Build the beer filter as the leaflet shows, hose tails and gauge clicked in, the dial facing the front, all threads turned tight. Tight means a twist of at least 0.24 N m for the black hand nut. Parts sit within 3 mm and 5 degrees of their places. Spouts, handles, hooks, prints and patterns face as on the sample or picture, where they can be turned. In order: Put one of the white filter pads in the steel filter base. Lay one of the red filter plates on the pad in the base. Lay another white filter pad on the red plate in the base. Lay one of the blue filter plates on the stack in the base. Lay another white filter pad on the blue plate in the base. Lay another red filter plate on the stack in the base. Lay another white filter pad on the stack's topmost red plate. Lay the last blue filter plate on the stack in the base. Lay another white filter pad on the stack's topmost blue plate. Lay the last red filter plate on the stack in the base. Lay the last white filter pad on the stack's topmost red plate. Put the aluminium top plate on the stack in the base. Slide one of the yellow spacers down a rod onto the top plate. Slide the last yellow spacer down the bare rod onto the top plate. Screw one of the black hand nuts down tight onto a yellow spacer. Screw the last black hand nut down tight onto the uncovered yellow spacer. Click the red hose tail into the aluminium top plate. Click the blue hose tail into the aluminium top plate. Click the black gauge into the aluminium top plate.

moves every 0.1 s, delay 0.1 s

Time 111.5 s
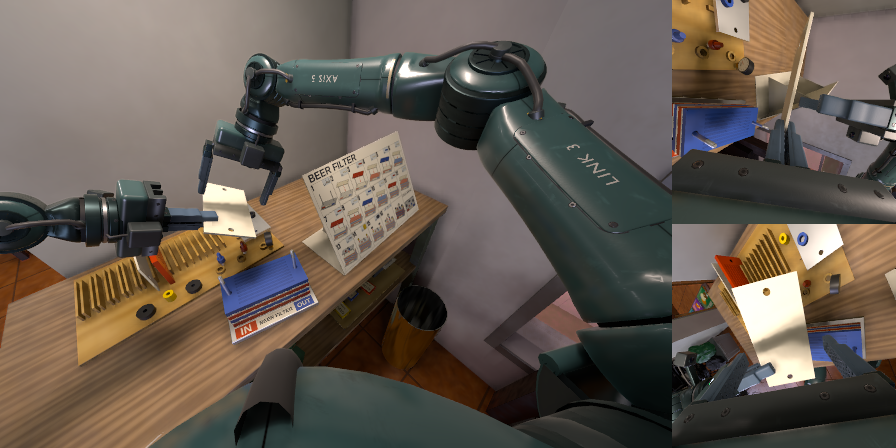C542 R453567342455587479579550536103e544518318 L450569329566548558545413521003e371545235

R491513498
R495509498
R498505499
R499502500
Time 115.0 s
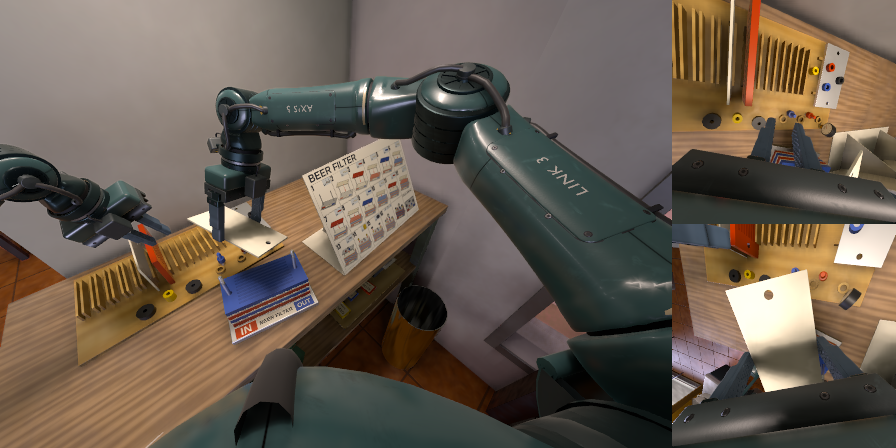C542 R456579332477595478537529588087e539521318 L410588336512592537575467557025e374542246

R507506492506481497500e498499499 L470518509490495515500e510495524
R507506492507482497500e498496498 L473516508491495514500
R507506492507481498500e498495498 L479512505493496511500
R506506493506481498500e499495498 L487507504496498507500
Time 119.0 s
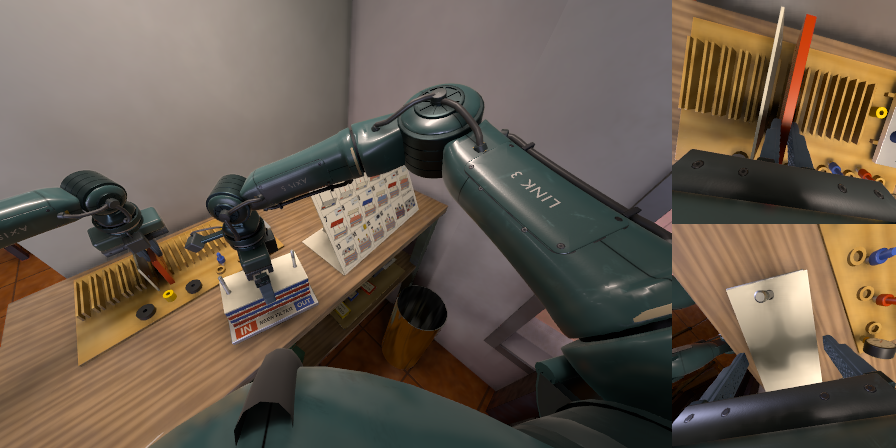C542 R464607322499600502453498588104e536526318 L394608340482597519574500567011e379544259

R500487501499502500500e501490498 L500471500
R499481502498505501500 L500462500
R498478503497510501500 L501458500
R498480506495514502500 L504460500501501499500
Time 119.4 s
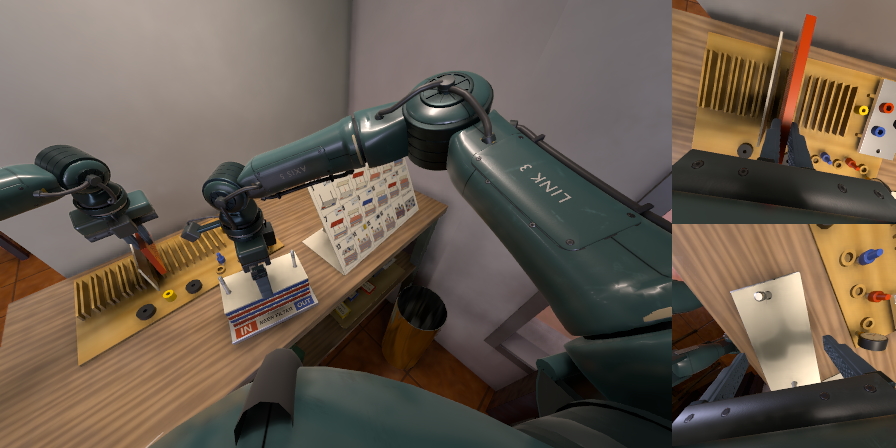C542 R464601322498600500458500591104e536523318 L394595340482597519574500567011e379541258

R497484507494517502500 L508466499502501497500
R497486507493518502500 L513476498504502494500
R496486507493518502500 L518484497506503491500
R496486507494518502500 L523490496507503490500
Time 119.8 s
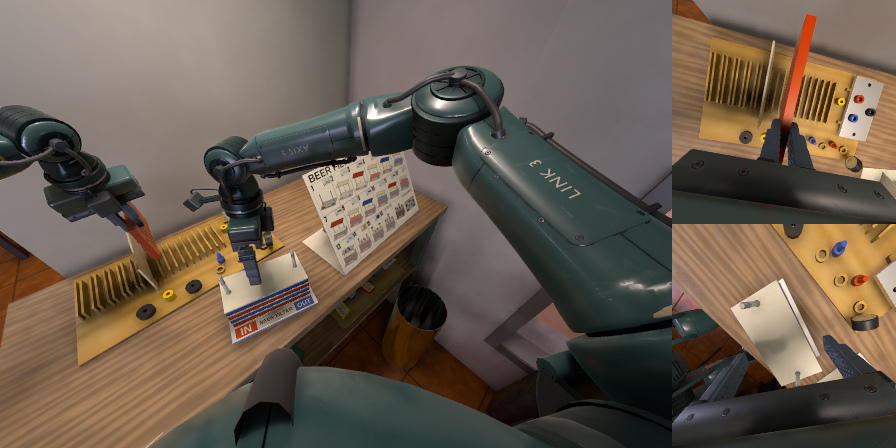C542 R463594325495599491481508598104e538522318 L399583339489597523575493565011e378537257

R496485508494518502500 L525493496508503489500
R497485508494519502500 L527494496508504488500
R497486508493519502500 L526494496508504488500
R496486507493518503500 L526494496508504488500e494502484
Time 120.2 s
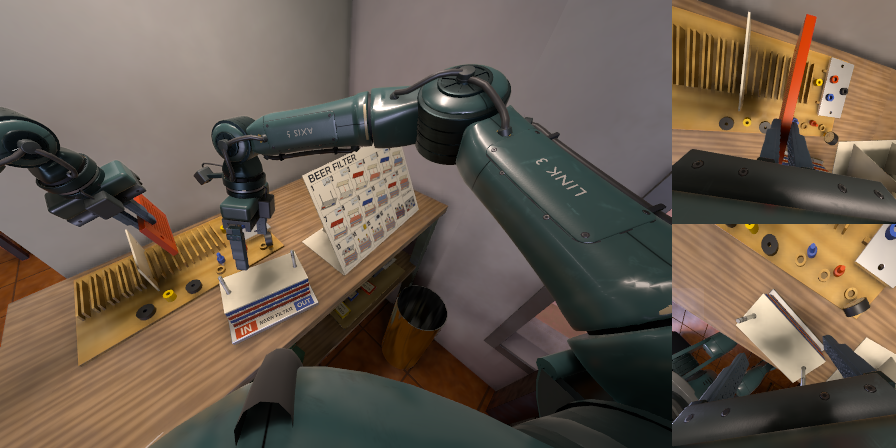C542 R462588328488598484507516598104e540522318 L409580337506594534576473559011e376538251

R496486508494518503500 L526494495508504488500
R496485508494518502500 L527494495508504488500
R496485508494518502500 L527494495508504488500
R496486508494518502500 L526493496508504488500
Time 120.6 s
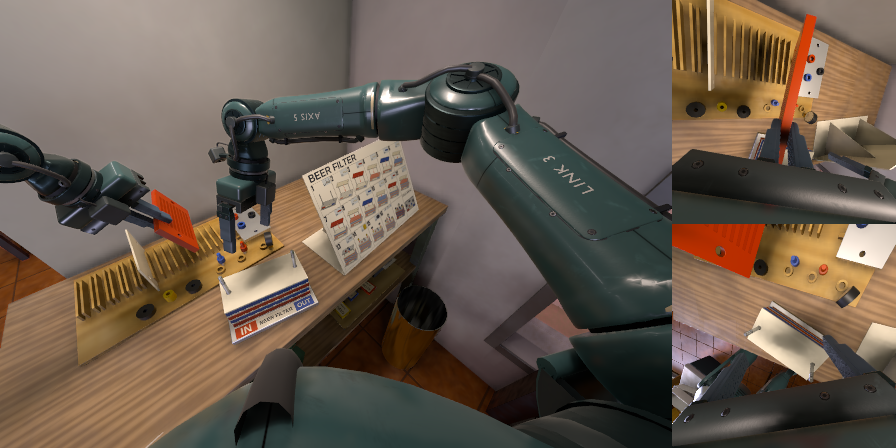C542 R460582332480596479532526591104e541521319 L420577335524587543573454551011e374539245

R496486509493519502500 L526493495509504488500
R496485508493519502500 L526493495509504488500
R496485509494518503500 L526493495508504488500
R496485509494518503500 L526492495508504488500
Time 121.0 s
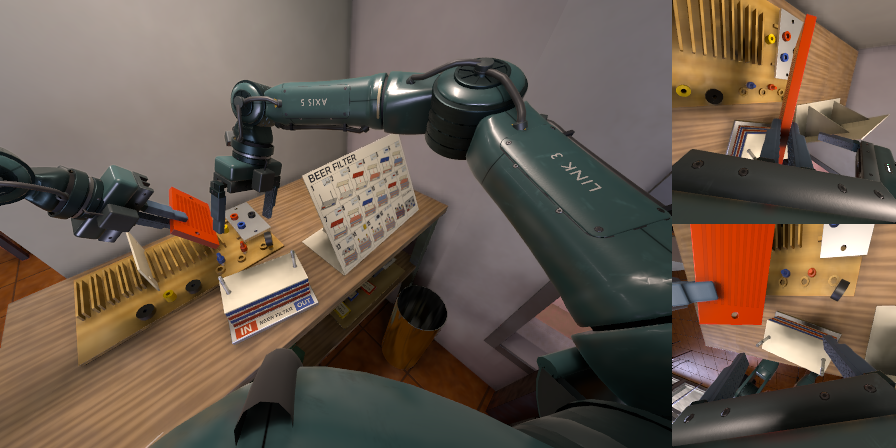C542 R458576335471593477554536576104e543521319 L431575333541576551566437541011e372542240

R496486509493518502500 L526492495508504488500
R495486508493518502500 L526492494508504488500
R495485509494518502500 L525493494508504488500
R496485509494518502500 L523493495508504489500
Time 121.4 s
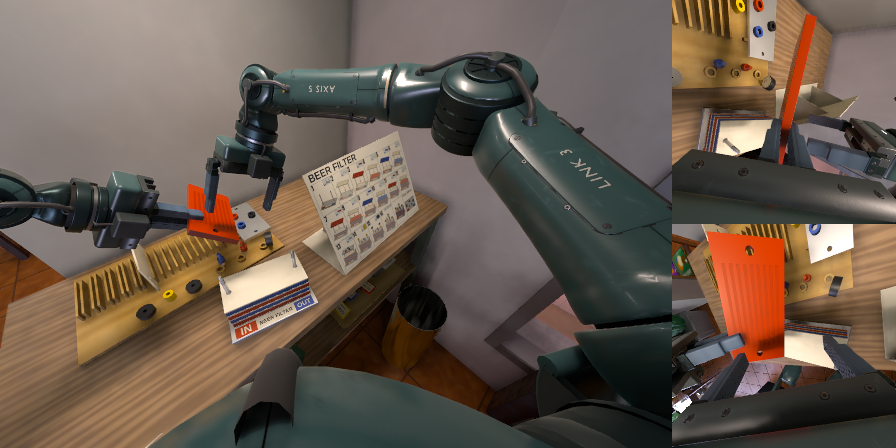C542 R456570339462589477570544556104e545519319 L442572331557561556555422530011e372544237

R497487508495516502500 L519494496506503491500
R498491506496512502500 L513496497504502494500
R499495504497507501500e501494498 L508497498503501497500
R499498502499503500500e499496498 L504498499502501498500
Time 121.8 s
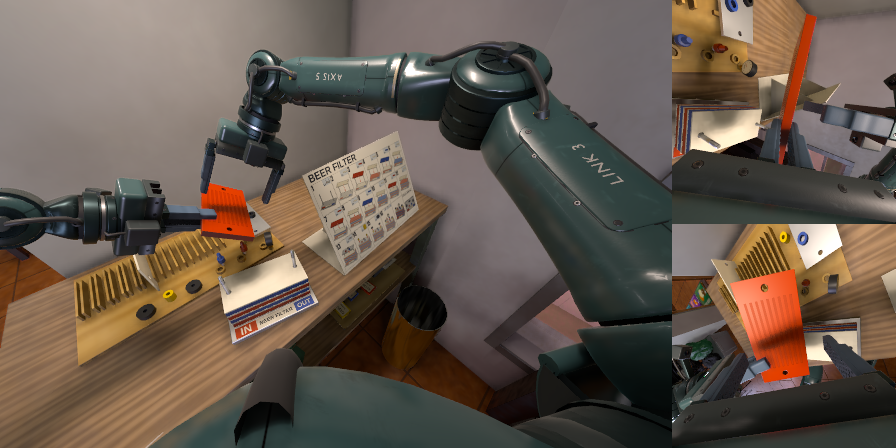C542 R455565342455587479578550537104e547517319 L449570329565550557547414522011e371546235

R499499500500501500500
R500500500
hold
hold
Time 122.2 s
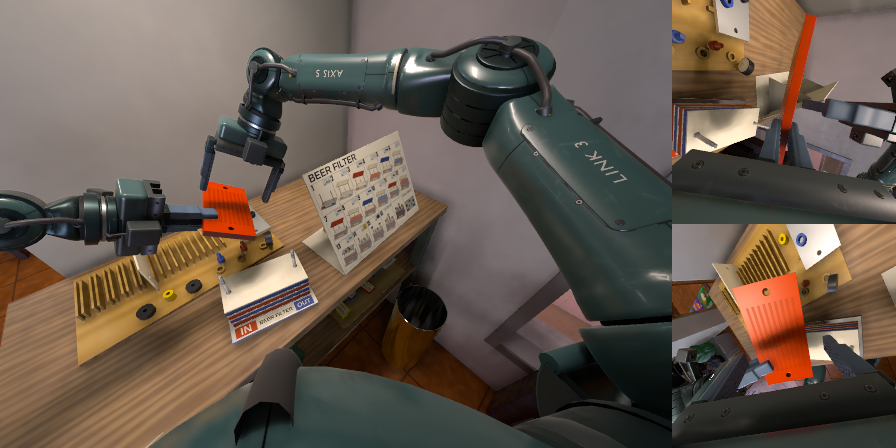C542 R455565342454587479579550536104e547516318 L449569329566548557546413520011e371546235

R500500499500501500500
hold
R500499500500500500500
hold
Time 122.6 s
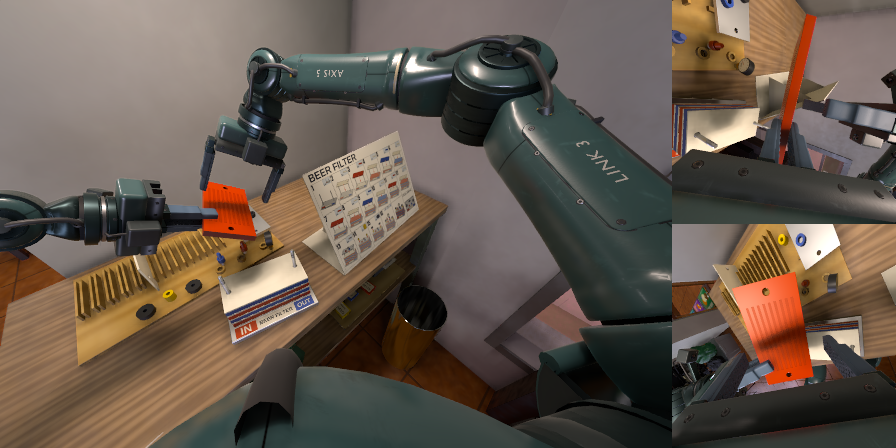C542 R455565342454587480579550535104e547516318 L449569329566549557546414521011e371546235

hold
R497503499
R494506498
R490512497
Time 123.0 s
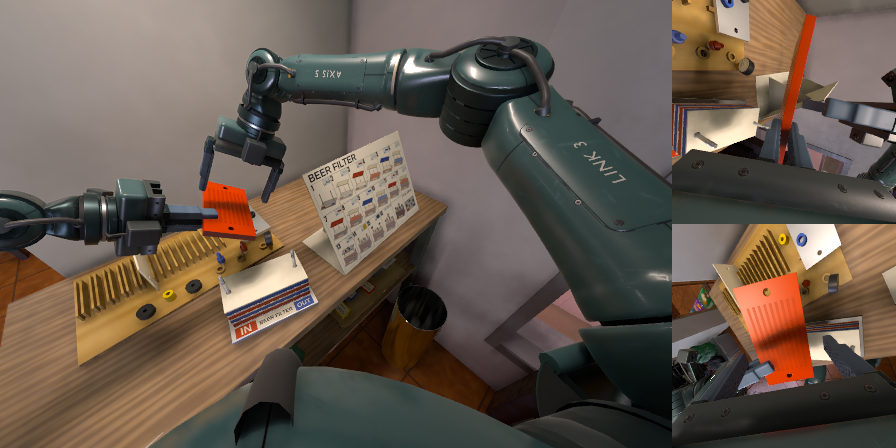C542 R454565342454587479579550535104e546516318 L449569329566549557546414521011e371546235

R487515497
R487515497
R490513497
R495509498
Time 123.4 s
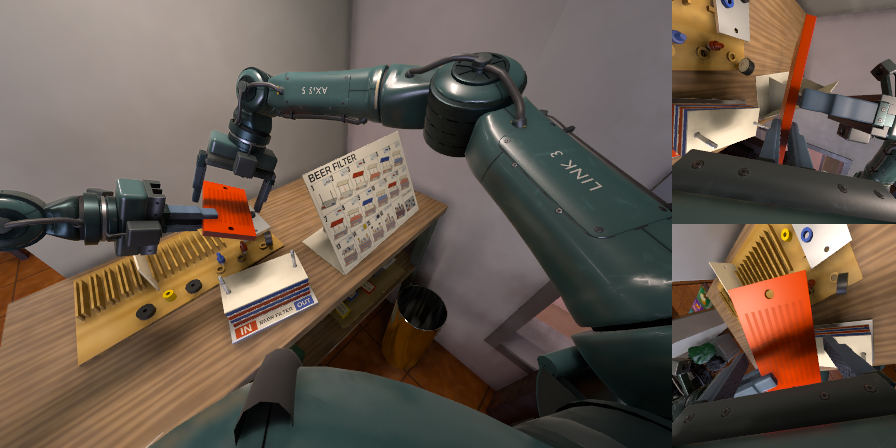C542 R449571341454587479579550535104e542519318 L449569329566549557546414521011e371546235

R498505499
hold
hold
R500500500500500500477
hold
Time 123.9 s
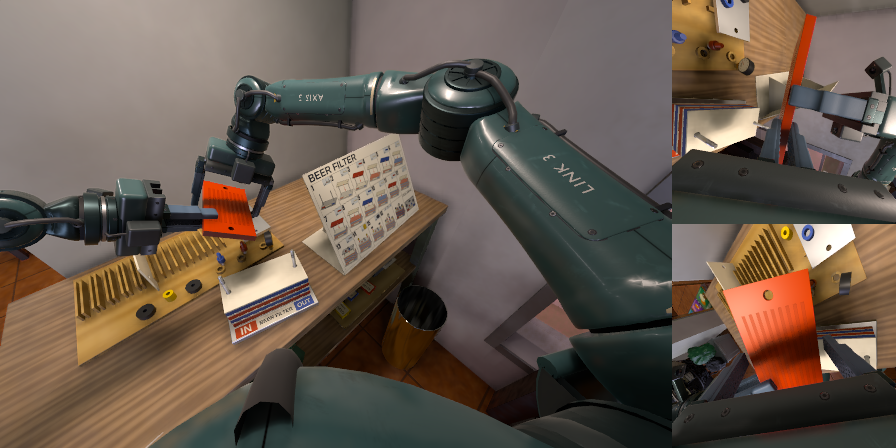C542 R448573341454587480579550535104e541521318 L449569329566549557546414521011e371546235

hold
hold
hold
hold
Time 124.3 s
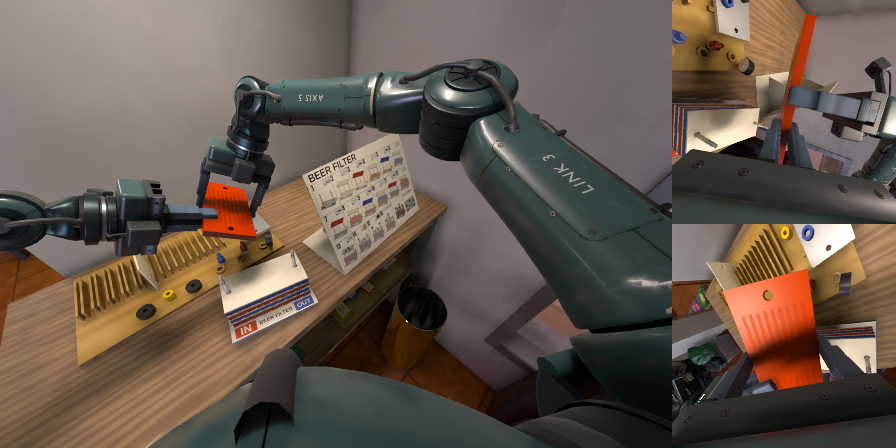C542 R448573341454587480579550535088e541521318 L449569329566549557546414521011e371546235

R500499499500500501492 L501499500501500500513
hold
hold
L500501499
L499501499
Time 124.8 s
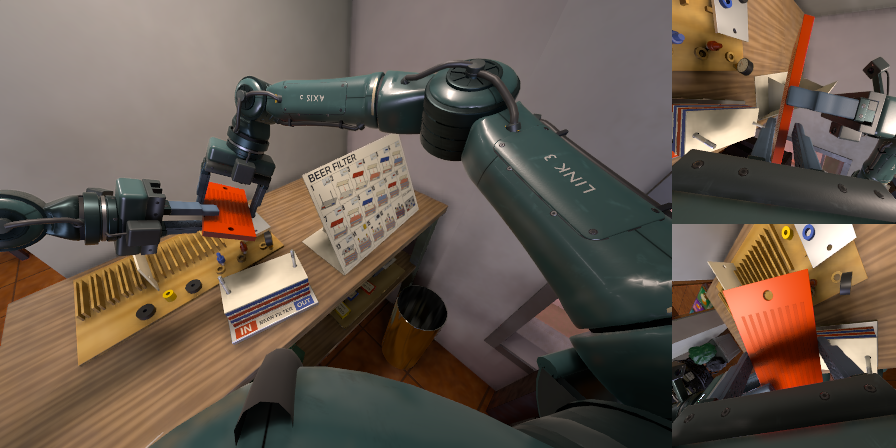C542 R448573340454586480579551535087e541521318 L450569329566548558546413520024e371546235

L495497496
R500500500500499500500 L489494492499500501492
R501500499501497499500 L480495490497499503500
R502501497502494499500 L473499491496498506500
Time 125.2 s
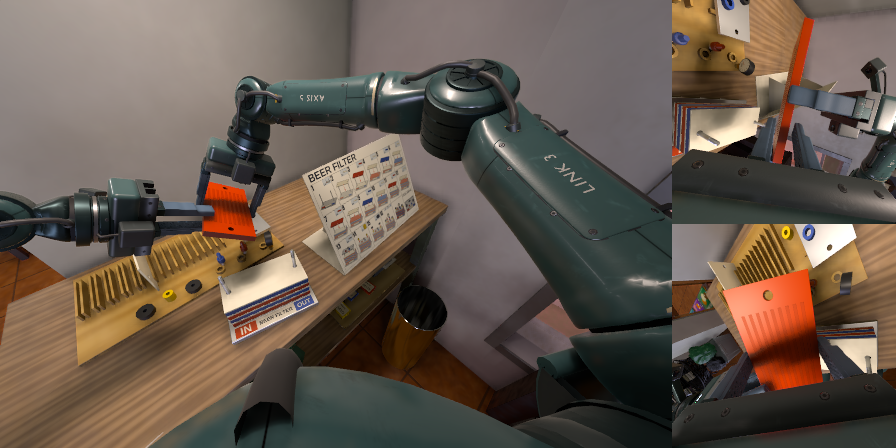C542 R448573340454586479579551536087e541521318 L447568327566549558546414520023e371546232

R505503496504490499500 L467508497493496511500
R506504494505485499500 L466516503491495514500
R507505492506482498500 L466521507490495515500e500495508
R507505491507481497500 L466522507489495516500
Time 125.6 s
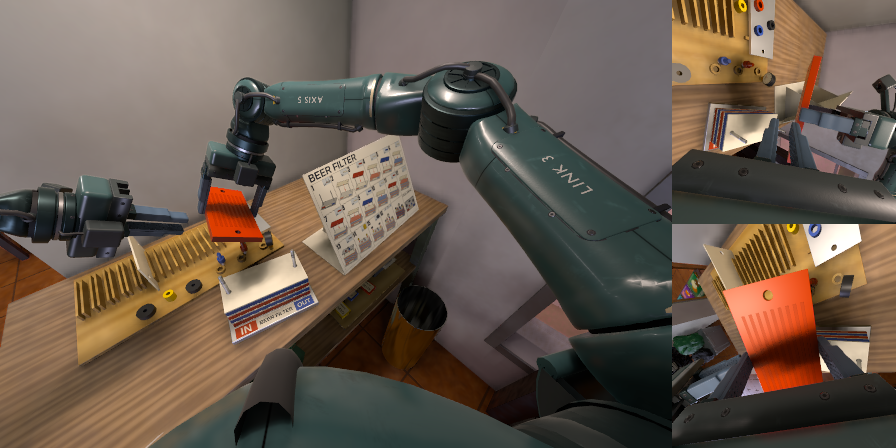C542 R450574339458588478574547549087e540521318 L435571326555562555556423530016e370544229

R507505491507481498500 L465521507489494516500
R507505491506481498500 L466520507490494516500
R507505491506481498500 L466521507490494516500
R507506491507481498500 L466520506489495516500
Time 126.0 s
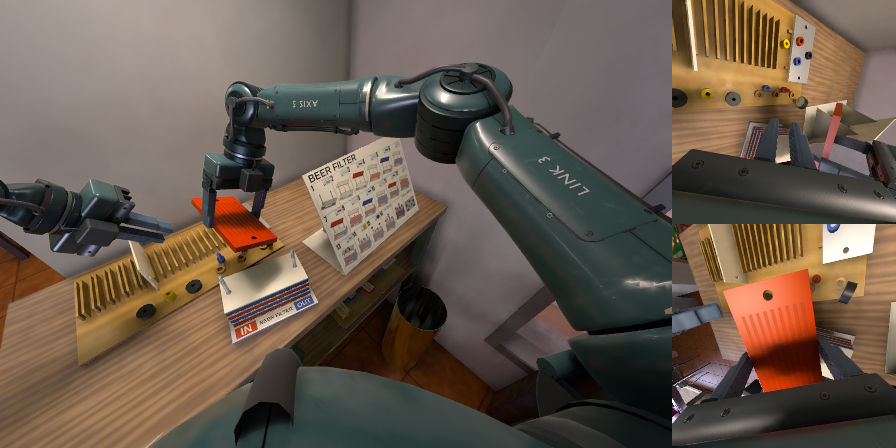C542 R453577335468592476558539571087e539522318 L421580329535580548569443545016e371543234

R507505492507482498500 L466519506489495516500
R507505493507482497500 L466519506490495516500
R507505492506481497500 L466519506490494516500
R507505492506481498500 L466519505490494515500
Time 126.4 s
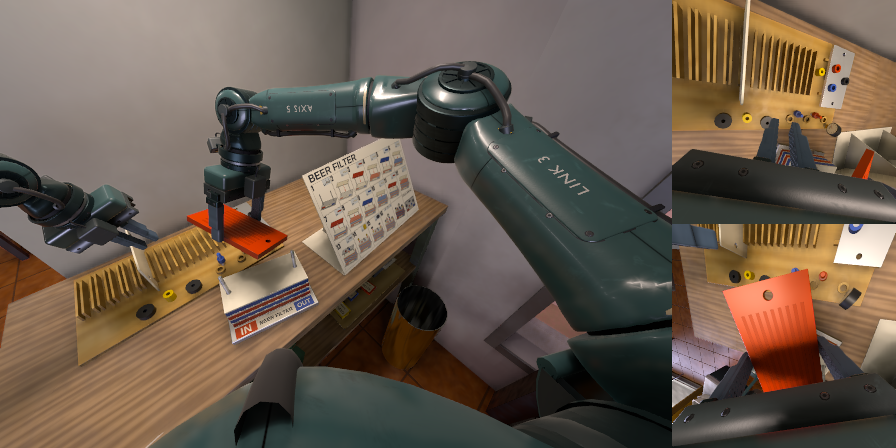C542 R456579332477595479538529588087e539521318 L406588332512592537575468557016e372543242

R507505493506481498500 L467518505490495515500e506497520
R507505493507482498500 L470516504491496514500
R507505492507482498500 L477511504494497511500
R507505493506482498500e499494498 L485508502496497507500
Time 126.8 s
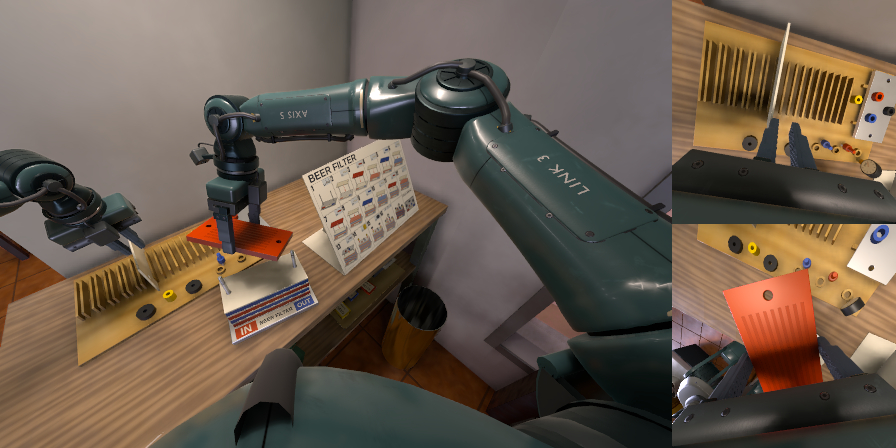C542 R458582328486597483513519597087e538520317 L393596334490597523575492565016e375542250

R507505493506481497500 L493504501498498504500
R506505493507481497500 L498501500
R506505493507481498500
R506505493506482498500
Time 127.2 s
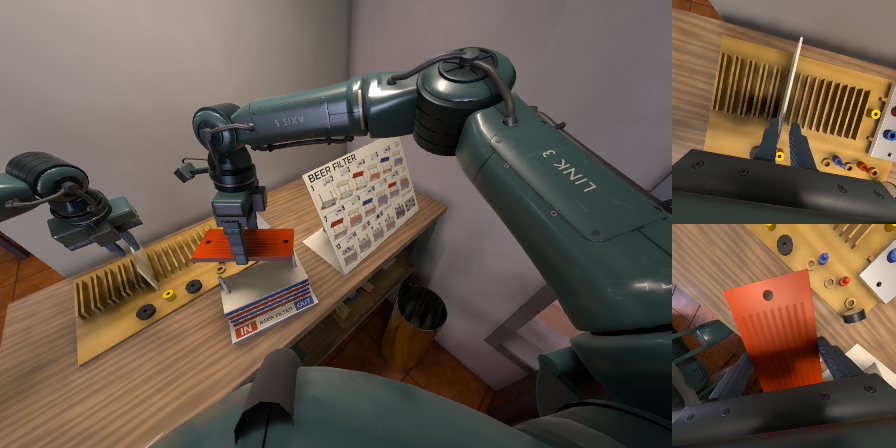C542 R461584325494599490486509599087e538518317 L389598335482597519574500568016e376542252

R506505493506482498500
R506505494506483498500
R505508495505487499500
R503510497503491499500
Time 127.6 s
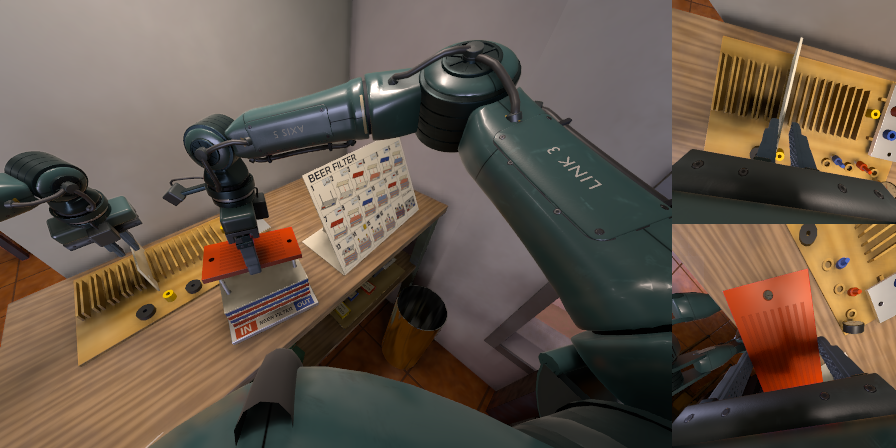C542 R464587323498600498461501592087e538517316 L389598335482596519574500568016e376542252

R502510498501495499500
R500507499
R500503500
R500501500
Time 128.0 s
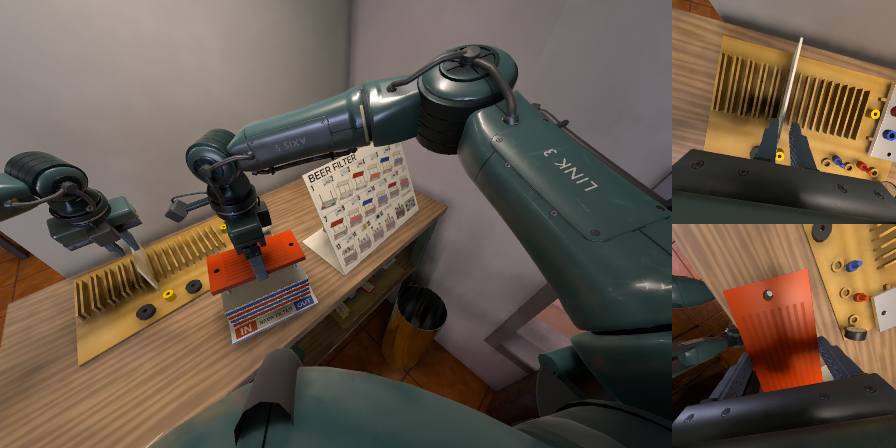C542 R465591322499600501453499588087e538518317 L389598335482596519574500568016e376542252

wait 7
R500499500
hold
hold
L500503500
R499500500 L500507500500501500500
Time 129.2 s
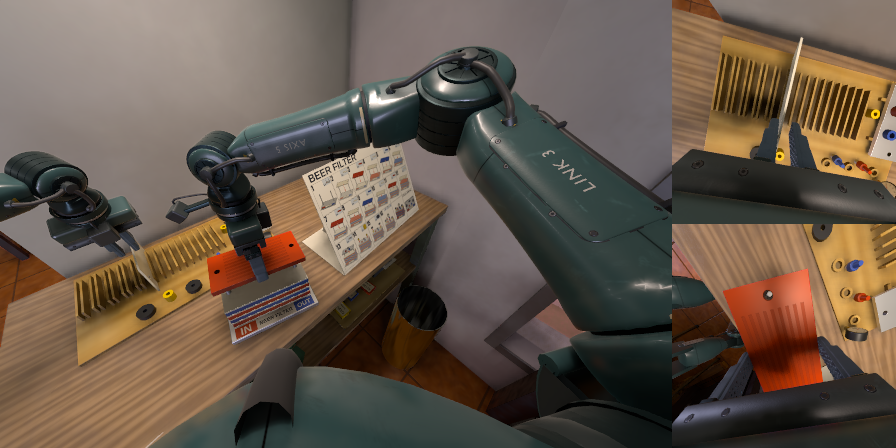C542 R465591322499600500453499588087e538518317 L389598335482596519574500568016e376542252

R499502499 L500513499
R499505499 L499518499
R500508499500500499500 L499519500
R500512500 L500517500
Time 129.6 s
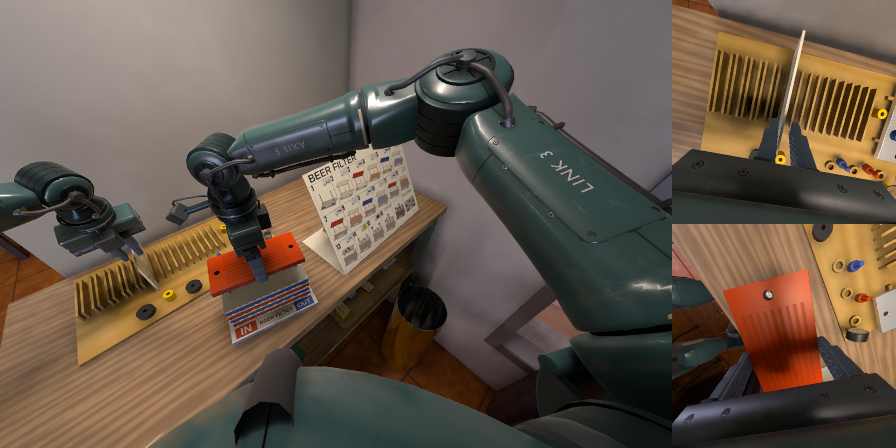C542 R464592322499600501453499588087e538519317 L389603335482596520574500567016e376544252

R500519500 L500512500
R500524500 L500508500500500500484
R500524500 L500504500
R500519500
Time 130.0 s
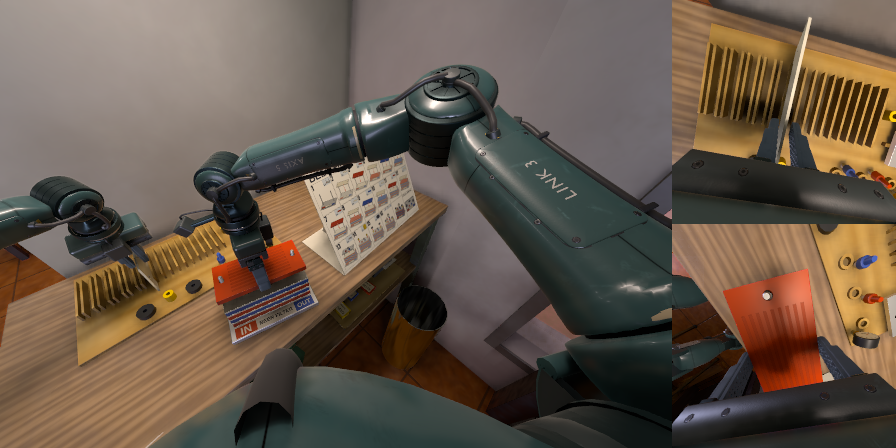C542 R464600322500600500453500588087e536523317 L388608335483597520574500567014e376546252

R501512500
R500506500501500500516
hold
R500500499500500500500
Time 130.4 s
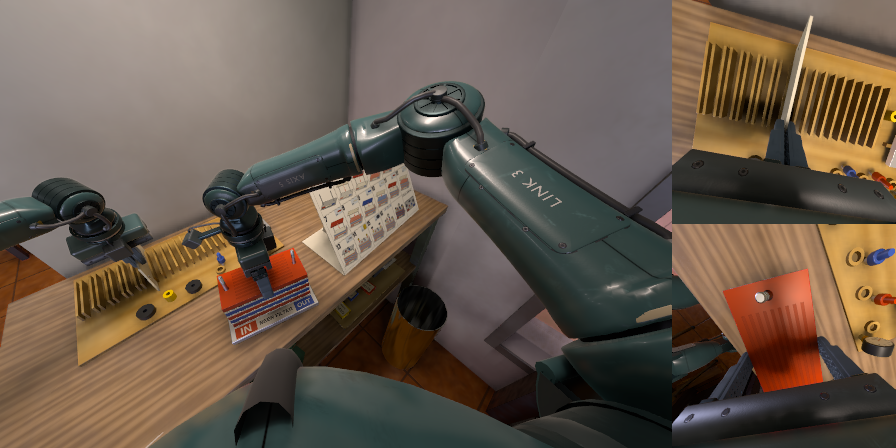C542 R464606322500600501453499588091e535526318 L389609335483597519574500567003e376546252

hold
L500499500
L500496500
R500499500 L500490500
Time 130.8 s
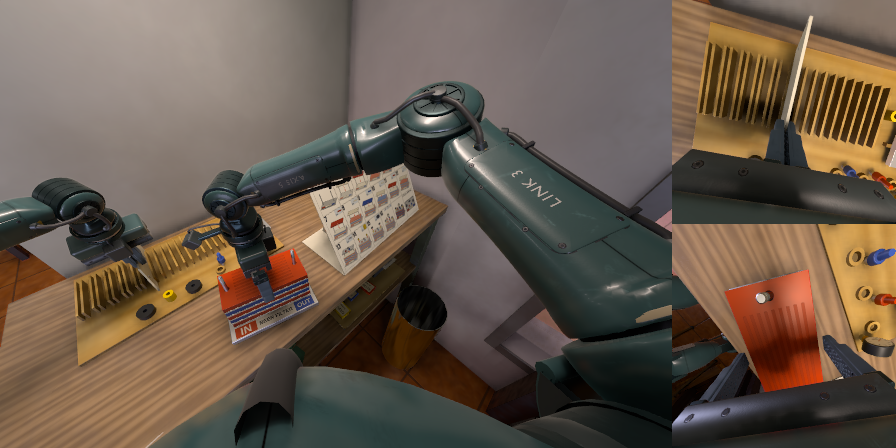C542 R464606322500600501453499588103e535526318 L389608335483597519574500567003e376546252

R500494501 L500480500
R500487501499502500500 L500471500
R499481502498506501500 L500464500
R498478504497510502500 L501460500
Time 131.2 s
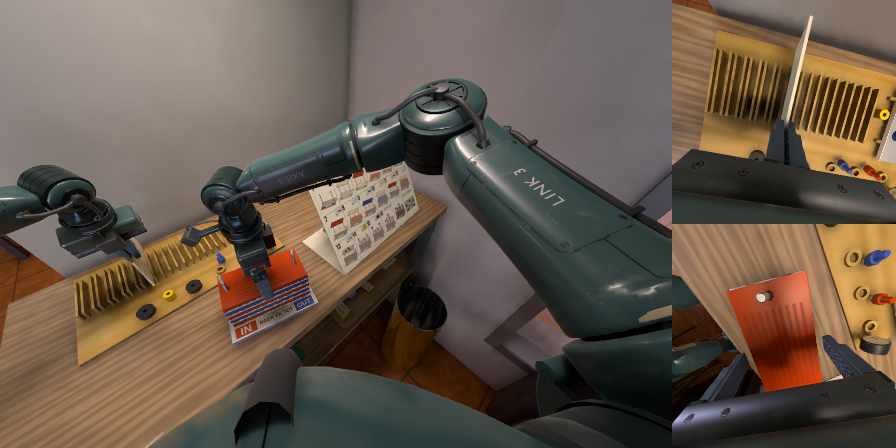C542 R464603322500600500454500589103e536525318 L389601335482596520574500567003e376544252

R498480506495514502500e504491499 L504461500501501498500e499485499
R497484507494517502500 L509467500502502497500
R497486508494518502500 L514477499503502494500
R496487508494518502500 L520484499505502492500
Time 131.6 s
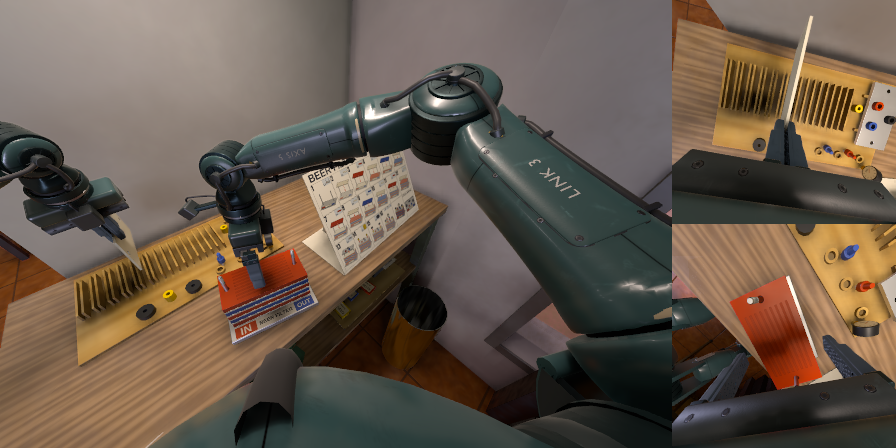C542 R463595324497600494472505596103e537522318 L390586335485597521575497566003e376539251

R496487507493518502500 L525490499507503489500
R496486507493519502500 L528494498508504488500
R497486508494519502500 L529495498508504488500
R497486508494518502500 L529495498507504488500
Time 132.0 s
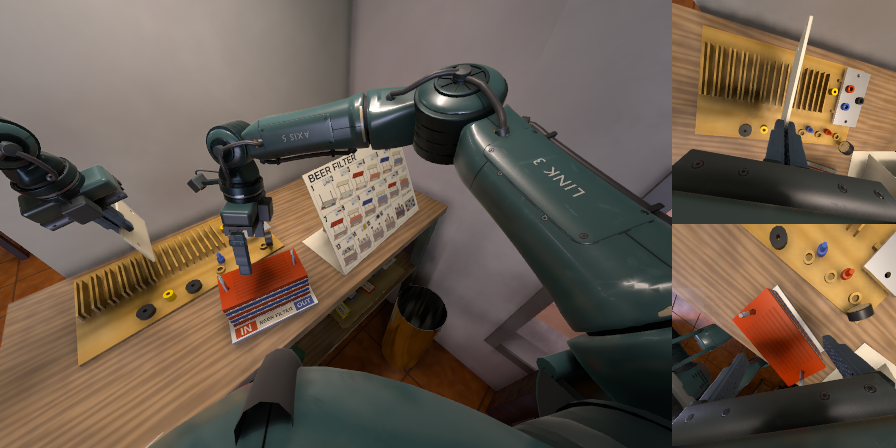C542 R462589327491599486498514599103e539522318 L400581334500595530576481562003e374539247

R496486508494518503500 L530495498507504488500
R496486508494518503500 L529495498508504488500
R496486508494518502500 L529494498509504488500
R496487508493518502500 L529494497508504488500
